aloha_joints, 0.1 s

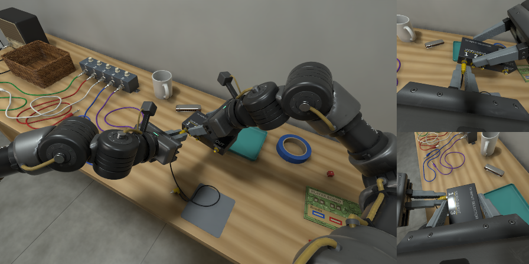R joints 38 67 -22 127 -70 -12 -83, 507 -342 179, 58 41 -71, 58 -82 0, 69. L joints 68 -9 -83 91 -33 -49 -89, 498 -278 158, 49 -71 -50, -82 -57 0, 10. Torso joints 687. Camera 122 -193 605, 63 -23 -75, -29 -96 5
[1.187, -0.153, -1.440, 1.586, -0.570, -0.856, -1.554, 0.09, 0.662, 1.178, -0.384, 2.212, -1.224, -0.212, -1.443, 0.63, 0.687]

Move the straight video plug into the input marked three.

[1.182, -0.136, -1.432, 1.629, -0.604, -0.880, -1.530, 0.00, 0.669, 1.178, -0.389, 2.227, -1.236, -0.262, -1.422, 0.45, 0.687]
